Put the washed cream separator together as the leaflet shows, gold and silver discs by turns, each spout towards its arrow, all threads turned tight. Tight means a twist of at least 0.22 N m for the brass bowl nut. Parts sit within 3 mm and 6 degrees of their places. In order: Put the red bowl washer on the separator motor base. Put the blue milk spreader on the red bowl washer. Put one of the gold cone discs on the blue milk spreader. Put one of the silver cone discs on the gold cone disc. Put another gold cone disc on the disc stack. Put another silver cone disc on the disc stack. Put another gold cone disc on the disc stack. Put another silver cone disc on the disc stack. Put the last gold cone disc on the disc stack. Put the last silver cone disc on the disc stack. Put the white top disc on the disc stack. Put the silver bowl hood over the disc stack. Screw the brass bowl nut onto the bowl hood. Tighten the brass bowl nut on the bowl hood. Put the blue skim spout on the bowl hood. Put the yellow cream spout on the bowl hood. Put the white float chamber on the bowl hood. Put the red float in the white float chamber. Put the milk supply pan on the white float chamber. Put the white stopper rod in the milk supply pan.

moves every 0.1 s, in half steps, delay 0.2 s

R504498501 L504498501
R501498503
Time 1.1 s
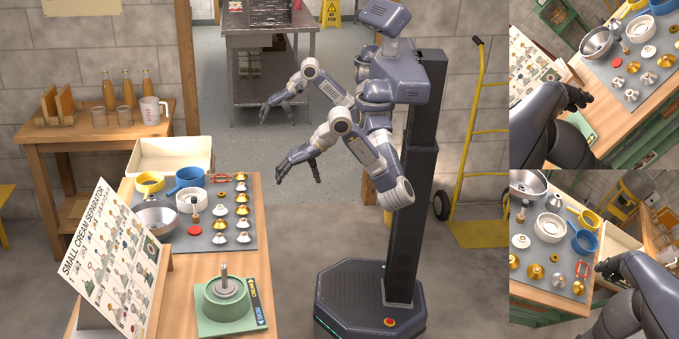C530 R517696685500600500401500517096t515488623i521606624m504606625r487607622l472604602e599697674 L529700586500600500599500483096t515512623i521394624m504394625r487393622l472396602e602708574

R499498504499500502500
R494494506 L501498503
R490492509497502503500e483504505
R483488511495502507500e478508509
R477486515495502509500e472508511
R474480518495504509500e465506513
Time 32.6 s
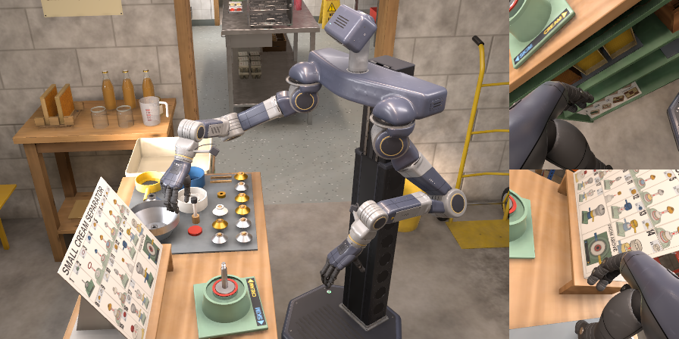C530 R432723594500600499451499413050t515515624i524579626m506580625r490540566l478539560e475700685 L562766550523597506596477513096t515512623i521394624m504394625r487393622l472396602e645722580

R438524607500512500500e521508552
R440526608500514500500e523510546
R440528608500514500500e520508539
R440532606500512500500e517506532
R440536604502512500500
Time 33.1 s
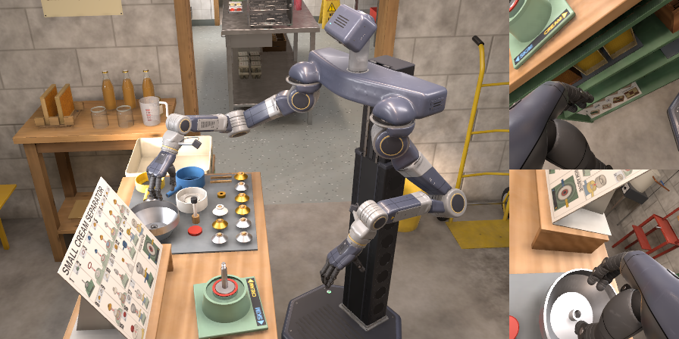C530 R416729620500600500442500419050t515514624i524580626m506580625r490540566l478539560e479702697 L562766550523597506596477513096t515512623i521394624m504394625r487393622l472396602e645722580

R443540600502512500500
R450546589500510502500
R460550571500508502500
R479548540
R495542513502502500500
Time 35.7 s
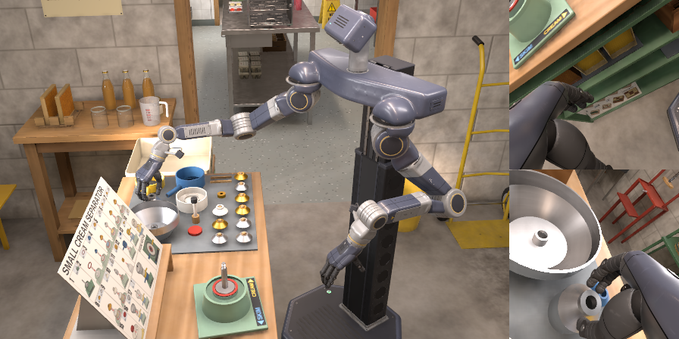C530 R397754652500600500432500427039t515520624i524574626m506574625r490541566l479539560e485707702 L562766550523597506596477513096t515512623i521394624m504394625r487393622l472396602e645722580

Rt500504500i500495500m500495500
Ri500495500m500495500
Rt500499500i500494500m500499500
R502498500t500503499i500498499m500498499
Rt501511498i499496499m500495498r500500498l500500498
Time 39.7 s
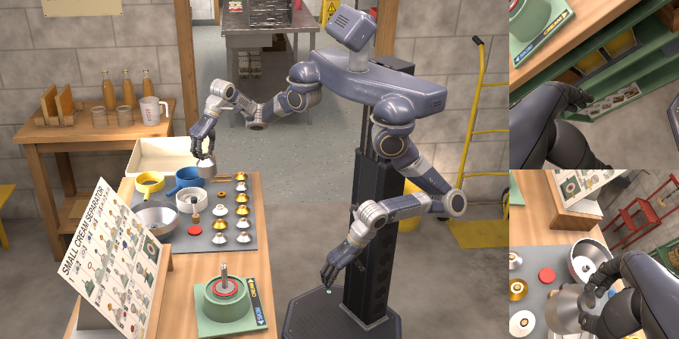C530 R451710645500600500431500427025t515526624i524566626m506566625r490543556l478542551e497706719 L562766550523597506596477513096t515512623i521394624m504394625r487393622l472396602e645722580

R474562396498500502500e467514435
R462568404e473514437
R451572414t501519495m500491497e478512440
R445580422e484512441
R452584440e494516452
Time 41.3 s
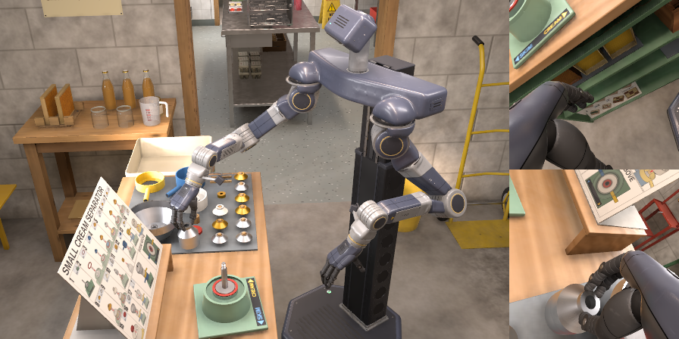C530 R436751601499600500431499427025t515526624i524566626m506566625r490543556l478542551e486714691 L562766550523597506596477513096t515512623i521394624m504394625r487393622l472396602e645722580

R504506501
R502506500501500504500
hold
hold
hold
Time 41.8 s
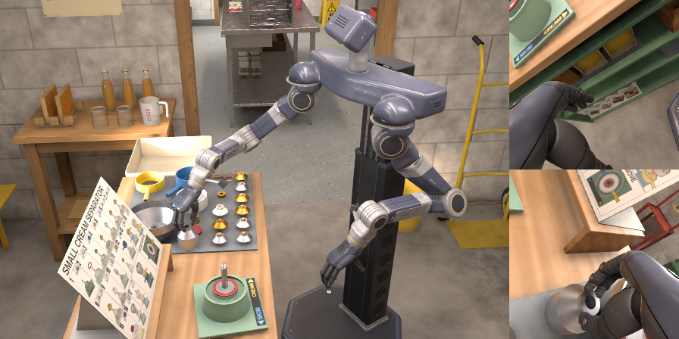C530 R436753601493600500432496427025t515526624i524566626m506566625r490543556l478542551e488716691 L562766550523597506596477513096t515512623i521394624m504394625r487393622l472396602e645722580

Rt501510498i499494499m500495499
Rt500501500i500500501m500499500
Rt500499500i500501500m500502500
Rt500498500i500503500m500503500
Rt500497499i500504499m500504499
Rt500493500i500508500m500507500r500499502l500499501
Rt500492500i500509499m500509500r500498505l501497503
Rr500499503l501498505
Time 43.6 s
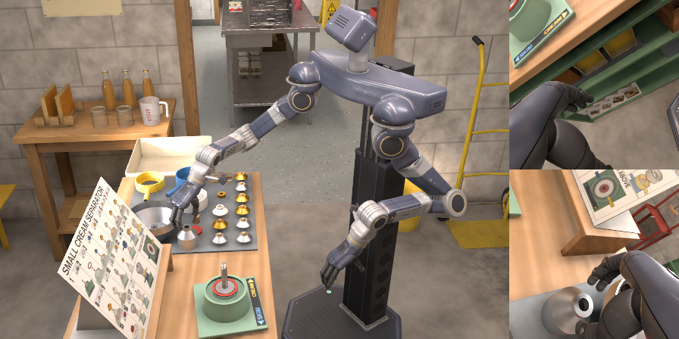C530 R436748601493600501431496427049t515515624i524579625m506578625r490540566l479539559e487715691 L562766550523597506596477513096t515512623i521394624m504394625r487393622l472396602e645722580

hold
hold
R494490517500504500500
R484484535500510500500e502494521
R472484563498518500500e509496533
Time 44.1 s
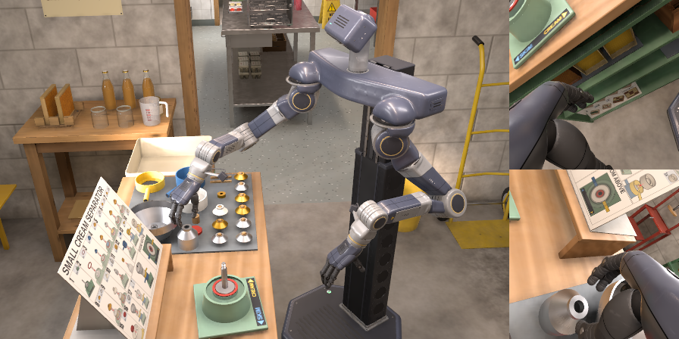C530 R436746601493600501431496427049t515515624i524579625m506578625r490540566l479539559e486714691 L562766550523597506596477513096t515512623i521394624m504394625r487393622l472396602e645722580

R460488588498526498500e520502541
R453492602497530497500e525506542
R450496608497532497500e527506543
R449498612495532495500e528504539
R451500612493532494500e527502535
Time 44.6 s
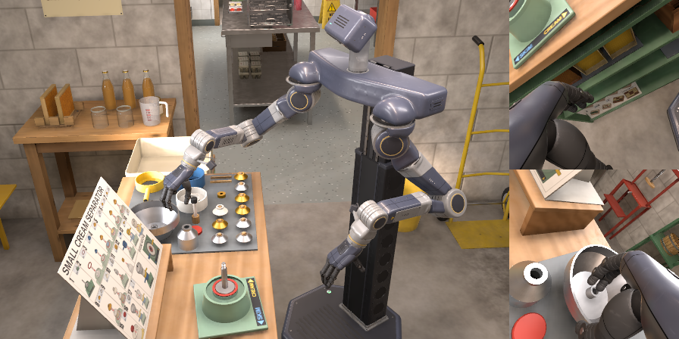C530 R426743622495600500417496444049t515515624i524579625m506578625r490540566l479539559e489714700 L562766550523597506596477513096t515512623i521394624m504394625r487393622l472396602e645722580

R451502612491532496500e524502530
R449502610489532495500e521502527
R449502612487534495500e516498522
R451502612487534495500e512496519
R451504612484532497500e510494519
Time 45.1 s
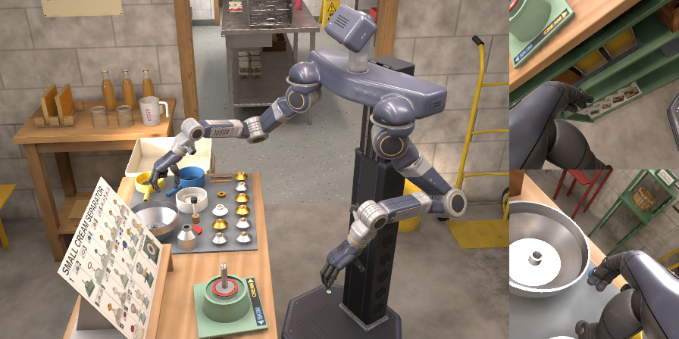C530 R412743652499600492404497472049t515515624i524579625m506578625r490540566l479539559e497715709 L562766550523597506596477513096t515512623i521394624m504394625r487393622l472396602e645722580

R451504612482532496500e505492515
R451504612480532498500e501490513
R451506610478532499500e497488512
R454506607477530501500e494486509
R460506598479528502500e490486506
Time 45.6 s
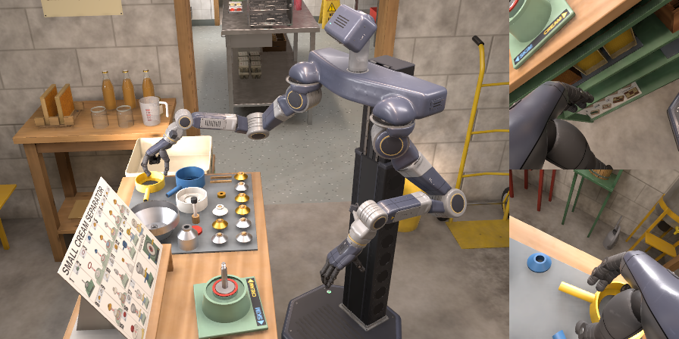C530 R398745682498597475400499503049t515515624i524579625m506578625r490540566l479539559e499713714 L562766550523597506596477513096t515512623i521394624m504394625r487393622l472396602e645722580

R469504575483522502500
R481502549489516502500
R493500523496508501500
R499498506498502502500
hold
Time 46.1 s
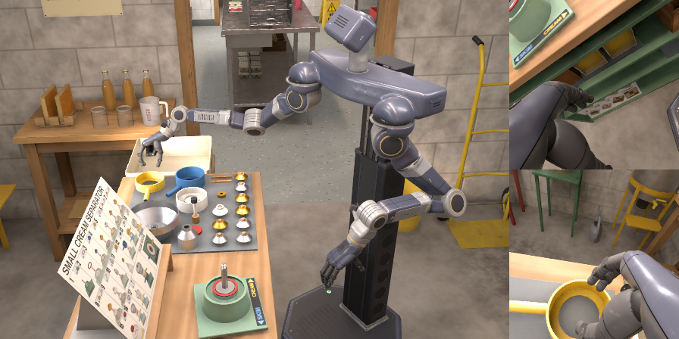C530 R388746703491591461403501523049t515515624i524579625m506578625r490540566l479539559e496709716 L562766550523597506596477513096t515512623i521394624m504394625r487393622l472396602e645722580

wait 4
R502496498
hold
hold
hold
B500500505
B500500518
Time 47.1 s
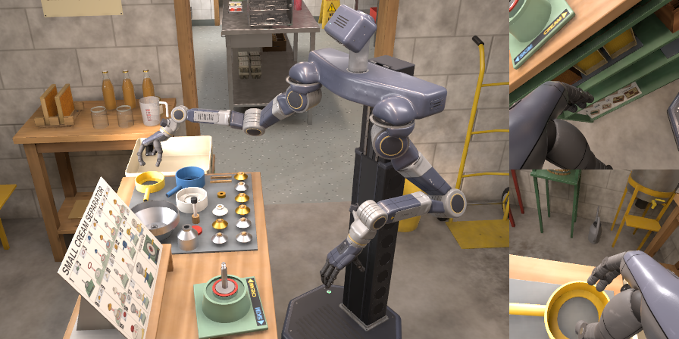C530 R388746703491591460403500523049t515515624i524579625m506578625r490540566l479539559e496709715 L562766550523597506596477513096t515512623i521394624m504394625r487393622l472396602e645722580

B500500536
B500500550
B500500558
B500500559
B499501553
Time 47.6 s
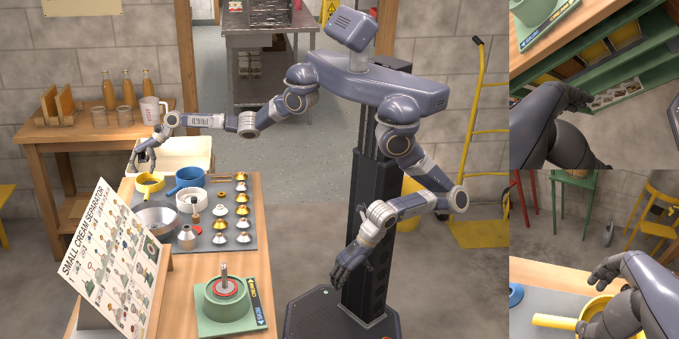C530 R383746683495591459401500514049t515515624i524579625m506578625r490540566l479539559e489709707 L571766548522597508595476522096t515512623i521394624m504394625r487393622l472396602e650722586

B499501539
B500500521
hold
hold
hold
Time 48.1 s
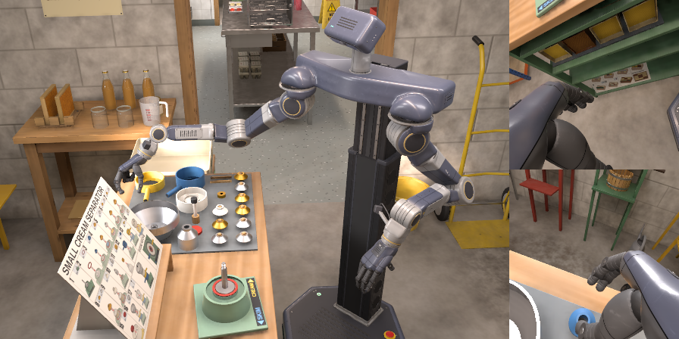C530 R379746649501591459400500497049t515515624i524579625m506578625r490540566l479539559e479709690 L586766547520597512590477538096t515512623i521394624m504394625r487393622l472396602e658722598

hold
hold
hold
Rt500497501i499504502m499494498
Rt500488501i496514502m499481487
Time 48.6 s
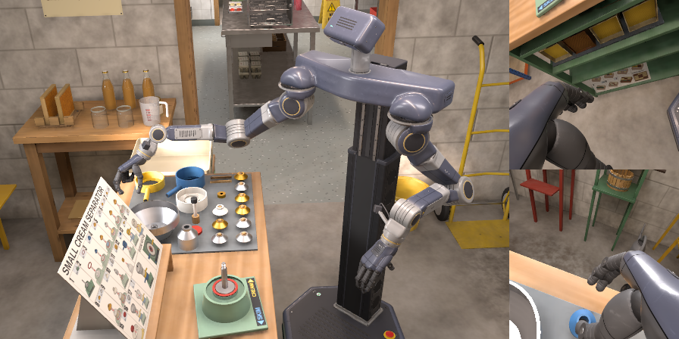C530 R378746649501591459400500497049t515515624i524579625m506578625r490540566l479539559e479709690 L586766547520597512590477538096t515512623i521394624m504394625r487393622l472396602e658722598

Rt501479500i495521500m499470469
Rt500478498i494520497m500474456
Ri495512497m501487466
Rt500493498
Rm501500495
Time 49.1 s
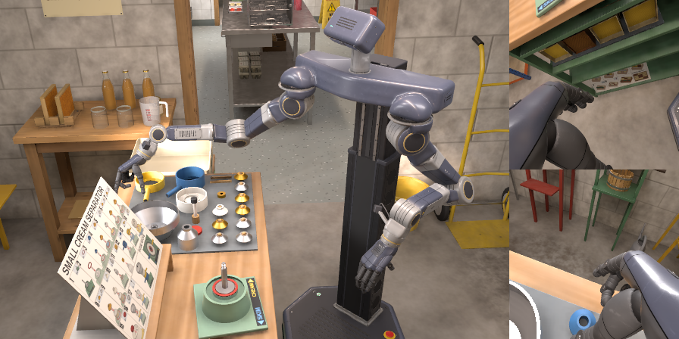C530 R378746649502591459400500497067t515492624i518603625m505545584r490540566l479539559e479709690 L586766547520597512590477538096t515512623i521394624m504394625r487393622l472396602e658722598

Rm500500498
hold
R502500501t500508502i499492502
R504512500t500516502i499483500
R506530501t500516499i500484497
R506558501t500511495i500488491
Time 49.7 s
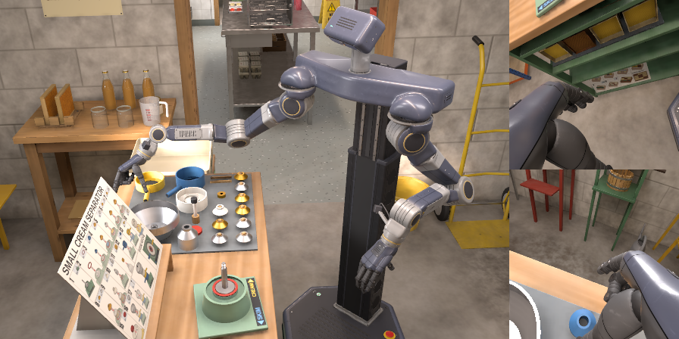C530 R378746649501591459400500497069t515489623i515604624m506544574r490540566l479539559e479709690 L586766547520597512590477538096t515512623i521394624m504394625r487393622l472396602e658722598

R506578501t500508489
R506574501t500503494i500496493
R504554502t500503494
R502526501t500504498i500497499
R502506501502500501500t500502497i500500499
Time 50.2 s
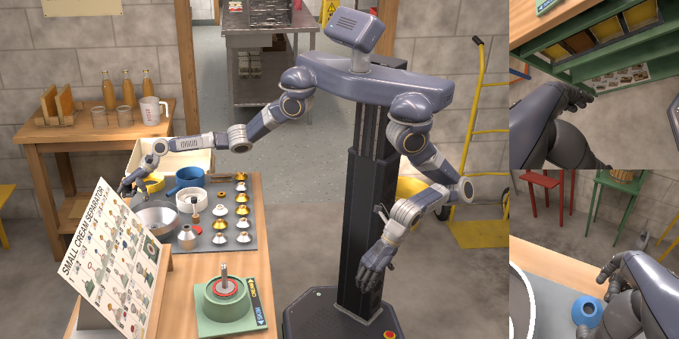C530 R379762650502591459400501497039t515510616i515583616m506544574r490540566l479539559e481714686 L586766547520597512590477538096t515512623i521394624m504394625r487393622l472396602e658722598

R503498499
hold
Ri500501500
R500508500
R498522499
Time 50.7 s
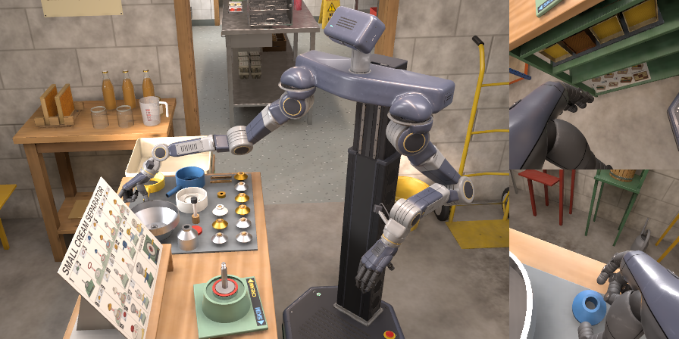C530 R379766650501591460400500497036t515512613i515582613m506544574r490540566l479539559e481714685 L586766547520597512590477538096t515512623i521394624m504394625r487393622l472396602e658722598

R498528499
R498526499499500502500
R500516500
R502506501
hold
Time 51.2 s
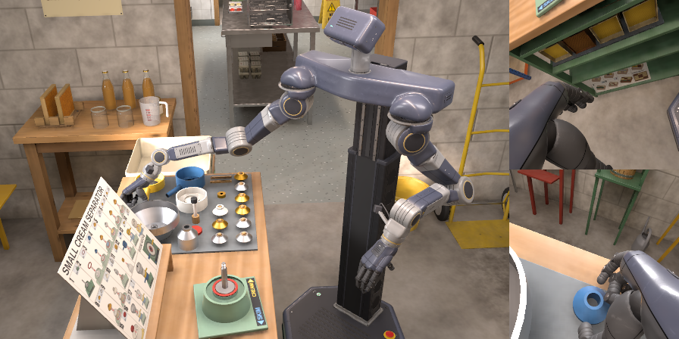C530 R379772649501591459400500497036t515512613i515582613m506544574r490540566l479539559e480714683 L586766547520597512590477538096t515512623i521394624m504394625r487393622l472396602e658722598

Rt499500500
Rt500503496i501497495
R502504501t500505494i501495494
R502506501i501495495
R502504501t500504498i500496499
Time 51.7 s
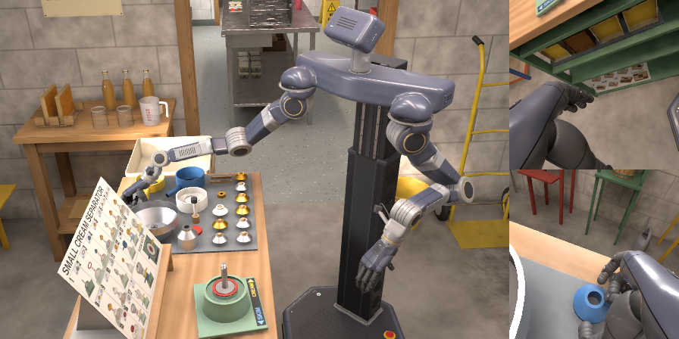C530 R378773649501591459400500497034t516513610i516580610m506544574r490540566l479539559e480714682 L586766547520597512590477538096t515512623i521394624m504394625r487393622l472396602e658722598

Rt501505499i501495500
Rt500501500i500500501
Rt500503499i500498499m500500499r500500499
Rt499504499i500496498m500500497r500500497l500500498
Rt500504499l501500497
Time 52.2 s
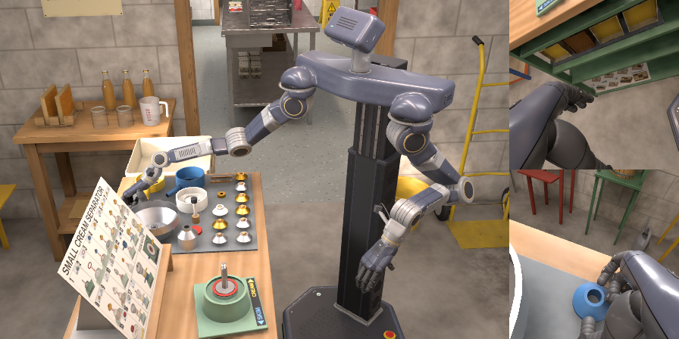C530 R378774650501591459400500497028t516517607i516576608m506544574r490540566l479539559e480714682 L586766547520597512590477538096t515512623i521394624m504394625r487393622l472396602e658722598

Ri501495499m500500497r500500497
Rt500504499m500500497r500500497l501501497
Rm500500497r500500497
hold
Rm500500497r500500497l500500498
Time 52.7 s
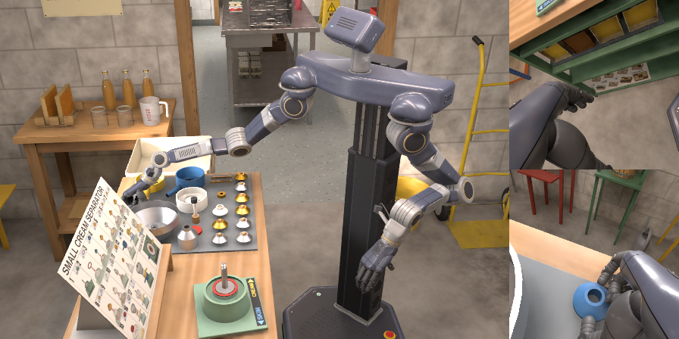C530 R378774650501591459400500497028t517517607i516576607m506544568r490540561l479540555e480714682 L586766547520597512590477538096t515512623i521394624m504394625r487393622l472396602e658722598

hold
Rm500500497r500501497l500500498
hold
R500496500m500501497l500501499
R503480499500498500500r499501499l500501499
R504456497500496500500e502492519
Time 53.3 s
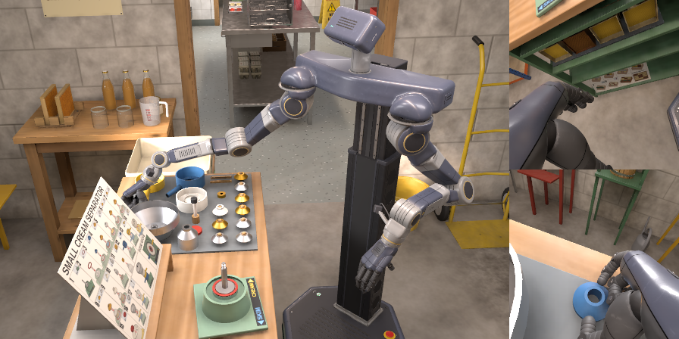C530 R378774650501591459400500497028t517517607i516576607m506544565r490541557l479540552e480714682 L586766547520597512590477538096t515512623i521394624m504394625r487393622l472396602e658722598

R509426491500488500500e500486527
R516400481500478500500r500501499l500501499e495480527
R528392463500474500500e495482522
R542396445500472500500e496486516
R551404432500472500500e497490510
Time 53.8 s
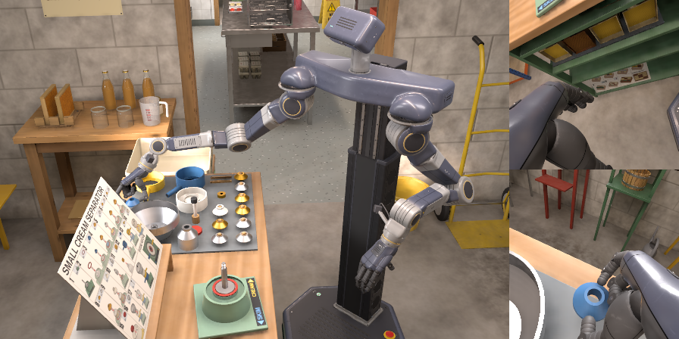C530 R381756646505591460401499485028t517518607i516576608m506545563r490542556l478541551e480712686 L586766547520597512590477538096t515512623i521394624m504394625r487393622l472396602e658722598

R558416422498474499500e495492504
R567428415498476499500e495496497
R569436410498476499500e493496492
R571444406498476499500e489496486
R572450404500476500500e485494481
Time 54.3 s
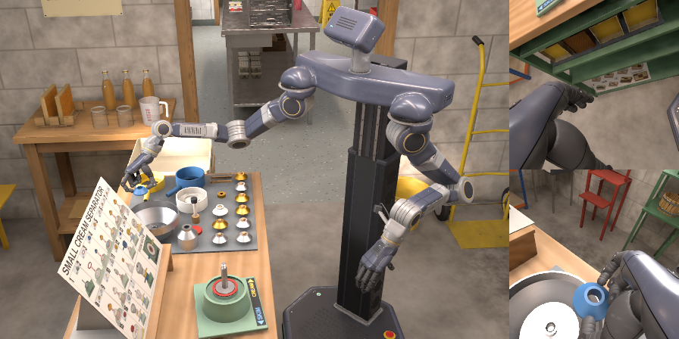C530 R396734626514591462407499462028t517518607i516576608m506545563r490542556l478542551e480710689 L586766547520597512590477538096t515512623i521394624m504394625r487393622l472396602e658722598

R573458403500478500500e483494476
R576462402498480499500e483494471
R576468402498480499500e482494466
R576472402500478500500e478492459
R577476400500478500500e478490455
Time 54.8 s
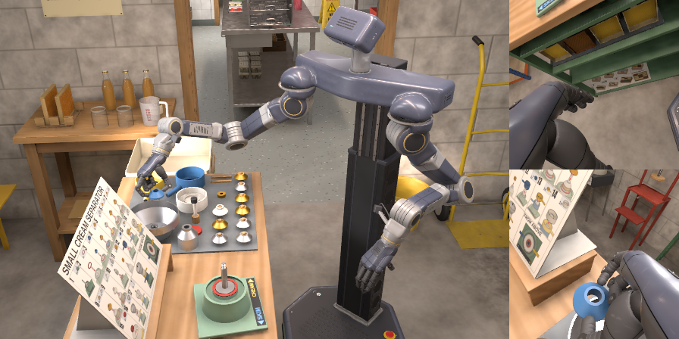C530 R418722597523591466418499443028t517518607i516576608m506545563r490542556l478542551e475708682 L586766547520597512590477538096t515512623i521394624m504394625r487393622l472396602e658722598

R577480400500480500500e478488450
R577484400498480499500e480486447
R577488400498480499500
R577490400500478500500
R577494400500478500500
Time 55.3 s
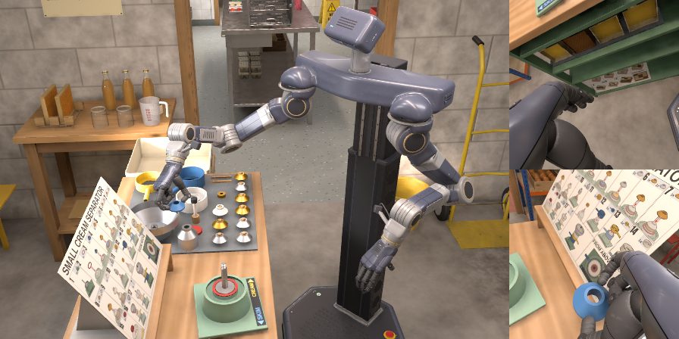C530 R436717572529591471430500429028t517518607i516576608m506545563r490542556l478542551e471706671 L586766547520597512590477538096t515512623i521394624m504394625r487393622l472396602e658722598

R578500398498478499500e490484427
R578506398498476499500e494482425
R577510400499474502500e501482420
R576518402499470502500e510484415
R569532410498466499500e518488417
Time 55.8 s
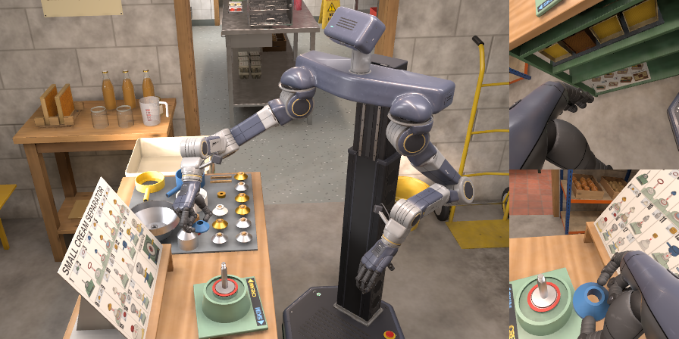C530 R457718545535591478447500415028t517518607i516576608m506545563r490542556l478542551e467701652 L586766547520597512590477538096t515512623i521394624m504394625r487393622l472396602e658722598

R559546420498462499500
R537550450497468501500
R516546479497480501500
R503530499
R500510504500498500500
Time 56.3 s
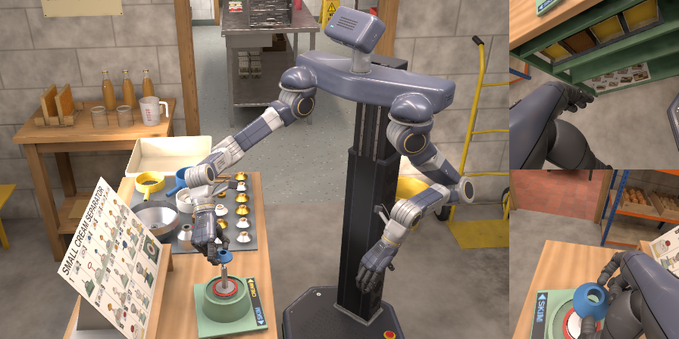C530 R472729525540591490476500403028t517518607i516576608m506545563r490542556l478542551e473699630 L586766547520597512590477538096t515512623i521394624m504394625r487393622l472396602e658722598

hold
hold
hold
hold
R498498504
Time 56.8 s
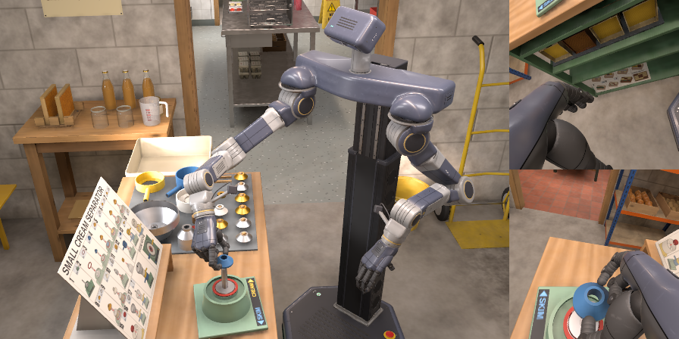C530 R472731525540591490477500403028t517518607i516576608m506545563r490542556l478542551e474700630 L586766547520597512590477538096t515512623i521394624m504394625r487393622l472396602e658722598

hold
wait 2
R500502504496500498500
R499506506495500497500
R499522506
R500538504
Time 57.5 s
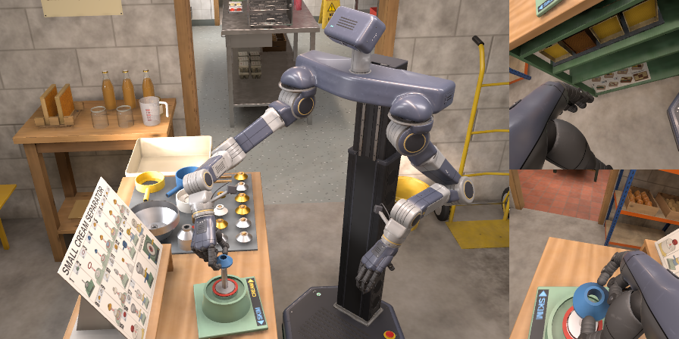C530 R472731525540591490477499403028t517518607i516576608m506545563r490542556l478542551e474700631 L586766547520597512590477538096t515512623i521394624m504394625r487393622l472396602e658722598

R501554503
R502562501
R502564501e513518498
R501560503e511514497
R500548504
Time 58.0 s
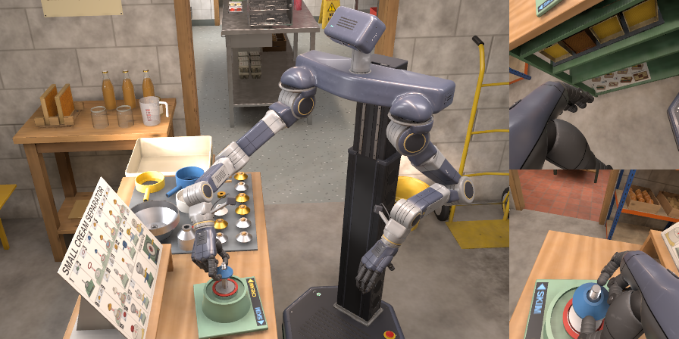C530 R472745525541590489477498403028t517518607i516576608m506545563r490542556l478542551e477707631 L586766547520597512590477538096t515512623i521394624m504394625r487393622l472396602e658722598

R501532503
R502516501
hold
hold
Rt499503500i500496499
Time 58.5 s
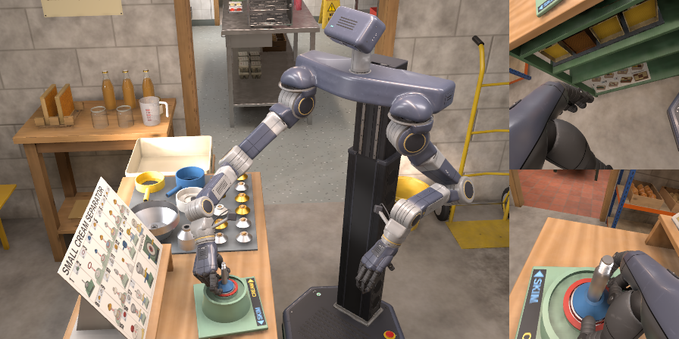C530 R472754525541590488477498403028t517518607i516576608m506545563r490542556l478542551e479709631 L586766547520597512590477538096t515512623i521394624m504394625r487393622l472396602e658722598

Rt500501500i500498500
Rt500499500i500501500
Rt500498501i500502501
R501500503t499496502i499504503
Rt499495504i499505505
Rt498494506m500499505r500500503l500498504
Rt498494505m500499506r500499504l500499503
Rt497496503i499501502m500500506r500498507l501498505
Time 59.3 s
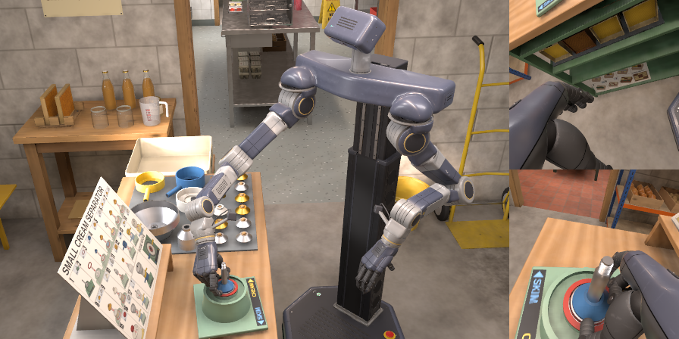C530 R471754525541591488477498403034t516514609i516581612m506545563r490542556l478542551e479709631 L586766547520597512590477538096t515512623i521394624m504394625r487393622l472396602e658722598

Rt497495502i500500501m500500506r500500504l501499503
R503504504t496495502m500500505r500500504
R503488504r500500502l500500502
R502464505t497495501m500500502r500500502
R501432503498500499500t500498500r500500502l500500502
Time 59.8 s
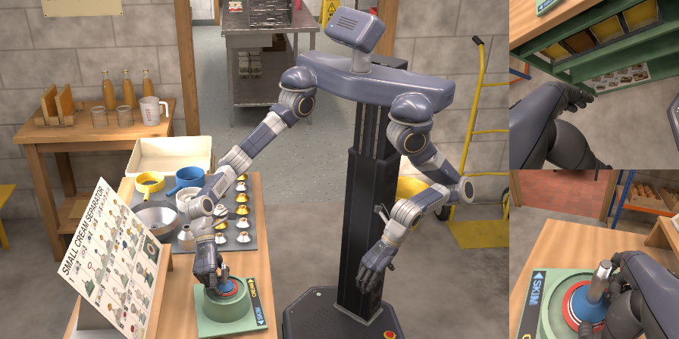C530 R471753525541591489477498403035t515513613i515582614m506544573r490541564l479539556e479708631 L586766547520597512590477538096t515512623i521394624m504394625r487393622l472396602e658722598

R501410503t502501499
R501402503t502502499r500499501l501500501e474460498
R501406503t501502499l501500501
R502422501
R502444501
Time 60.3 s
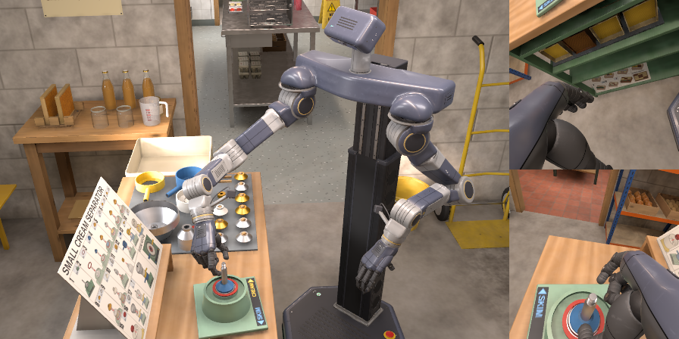C530 R472733526541590488477498403038t515510613i515582614m506544574r490540566l479539559e474703632 L586766547520597512590477538096t515512623i521394624m504394625r487393622l472396602e658722598

R502470501
R501490503
hold
hold
B501501498
B502505490
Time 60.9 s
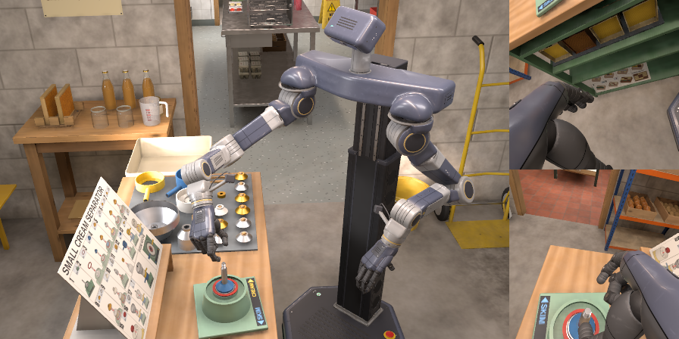C530 R472723526541590488477498403037t515511612i515582614m506544574r490540566l479539559e472697631 L586766547520597512590477538096t515512623i521394624m504394625r487393622l472396602e658722598

B504511478
B507516467
B510521457
B512525447
B514529439
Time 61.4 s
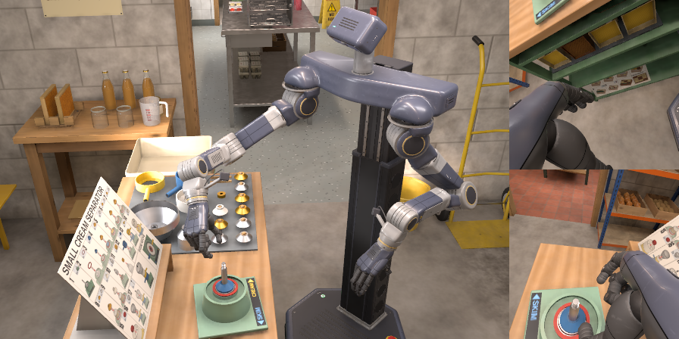C530 R465723530540590485470498405037t515511612i515582614m506544574r490540566l479539559e473697633 L581766542521597510592477531096t515512623i521394624m504394625r487393622l472396602e657722589

B515532433
B517534427
B518535423
B518537422
B518537422
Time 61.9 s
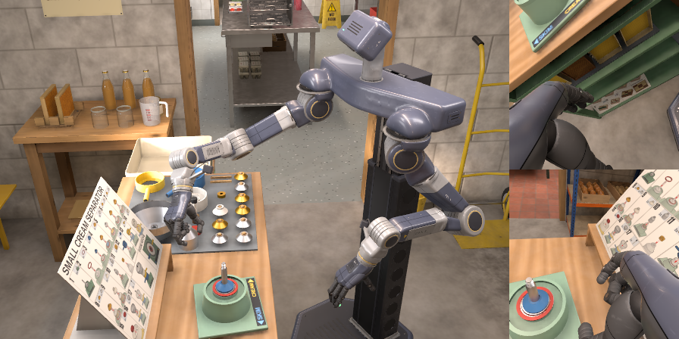C530 R448723544535590476447498415037t515511612i515582614m506544574r490540566l479539559e481697643 L563766528523597505597477507096t515512623i521394624m504394625r487393622l472396602e649722557

B518536423
B517534427
B516532432
B514529439
B512525446
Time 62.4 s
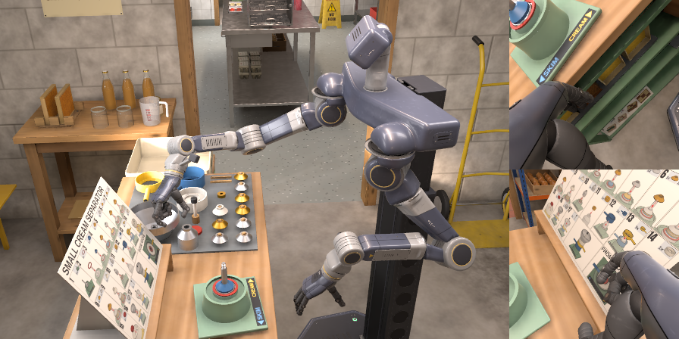C530 R432723566527590467425498434037t515511612i515582614m506544574r490540566l479539559e492698651 L538766518524597498595477479096t515512623i521394624m504394625r487393622l472396602e629722521

B510521455
B508517466
B505511477
B502505488
hold
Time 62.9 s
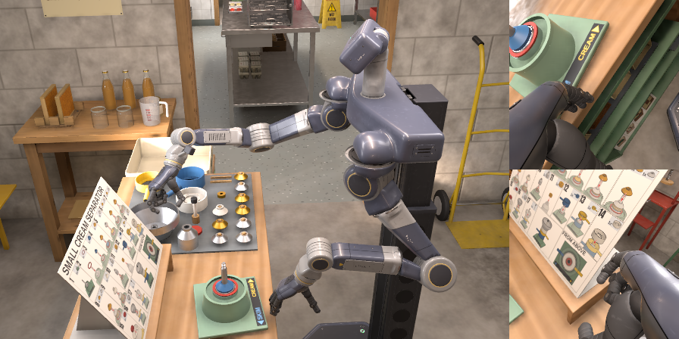C530 R426723581521590463415498448037t515511612i515582614m506544574r490540566l479539559e501698655 L522766515523597494590477463096t515512623i521394624m504394625r487393622l472396602e610722501

hold
hold
hold
hold
Rt500499501i500501501m500500501
